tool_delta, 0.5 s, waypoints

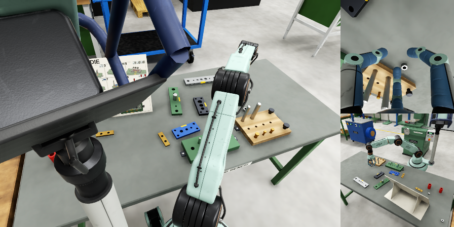R 349 657 776, 0 100 1, 86 0 51, 43, tips 0 -29 146, 25 15 146, -26 14 146. Base. Camera 759, 2 73 69, 100 -3 0

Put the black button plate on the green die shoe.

R500499500500500500499t500500500i500500500m501500500 B525579500
